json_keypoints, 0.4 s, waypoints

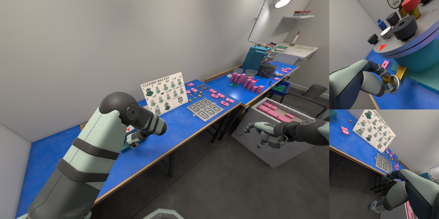R 443 -364 1077, 0 -1 -100, 98 17 0, 65, tips 13 1 105, 20 78 106, 6 78 106, -8 34 56. L 470 214 918, 13 11 -99, 28 -96 -7, 17, tips 14 -23 105, 21 -52 105, 6 -54 105, -8 -37 47. Base. Camera 137 5 1501, 74 6 -67, 8 -100 0
{"right": {"points": [442.5, -362.9, 1196.9, 401.2, -371.7, 1076.9, 484.4, -357.1, 1076.9], "thumb": [12.6, 0.8, 104.5], "index": [20.1, 77.9, 105.7], "middle": [5.5, 77.8, 105.5], "ring": [-8.1, 33.9, 55.6]}, "left": {"points": [455.5, 200.6, 1036.4, 475.7, 195.9, 916.7, 465.3, 231.8, 919.4], "thumb": [13.9, -23.0, 104.5], "index": [20.6, -52.2, 105.4], "middle": [5.5, -54.0, 105.2], "ring": [-8.5, -36.6, 46.9]}, "base": [0.0, 0.0, 0.000]}

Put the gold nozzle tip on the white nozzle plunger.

{"right": {"points": [442.6, -362.3, 1197.1, 401.1, -371.2, 1077.1, 484.7, -356.5, 1077.1], "thumb": [12.7, 0.6, 104.5], "index": [20.0, 78.1, 105.7], "middle": [5.5, 78.0, 105.5], "ring": [-7.9, 33.7, 55.0]}, "left": {"points": [454.0, 199.6, 1035.6, 464.4, 203.1, 915.5, 475.8, 223.2, 919.4], "thumb": [14.1, -41.6, 98.5], "index": [18.8, -43.1, 102.3], "middle": [4.5, -42.0, 100.2], "ring": [-8.4, -35.7, 46.8]}, "base": [0.1, 0.1, 0.000]}
